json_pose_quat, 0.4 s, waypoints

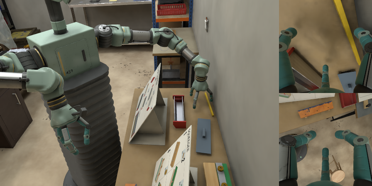R 507 -246 333, 42 -3 -91, -7 -100 0, 49, tips 0 -33 147, 28 17 147, -28 16 146. L 437 590 32, 0 0 -100, 71 70 0, 135, tips 0 76 147, 66 -38 147, -65 -38 147. Base. Camera 1077 -428 909, -63 53 -56, 68 73 -7
{"right": {"position": [0.507, -0.246, 0.333], "rotation": [0.008, 0.975, -0.035, 0.217], "gripper": 0.049, "thumb": [0.000, -0.033, 0.147], "index": [0.028, 0.017, 0.147], "middle": [-0.028, 0.016, 0.146]}, "left": {"position": [0.437, 0.590, 0.032], "rotation": [0.002, 0.386, 0.922, -0.001], "gripper": 0.135, "thumb": [0.000, 0.076, 0.147], "index": [0.066, -0.038, 0.147], "middle": [-0.065, -0.038, 0.147]}, "base": [0.000, 0.000, 0.000]}

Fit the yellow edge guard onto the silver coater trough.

{"right": {"middle": [-0.027, 0.017, 0.147]}, "left": {"position": [0.437, 0.593, 0.012], "rotation": [-0.001, 0.386, 0.922, 0.004], "gripper": 0.136, "index": [0.065, -0.038, 0.147], "middle": [-0.065, -0.037, 0.147]}}
